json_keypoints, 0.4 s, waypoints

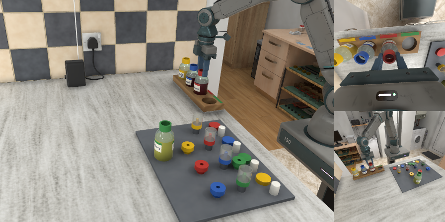R 384 -398 129, 0 0 -100, -1 100 0, 36. Camera 961 712 603, -32 -82 -47, -94 33 6
{"arm": {"points": [384.3, -397.8, 249.3, 384.4, -426.0, 129.4, 383.7, -370.4, 129.2]}}

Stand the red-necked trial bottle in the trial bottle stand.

{"arm": {"points": [384.6, -397.5, 244.1, 384.5, -408.0, 124.1, 384.3, -388.0, 124.0]}}
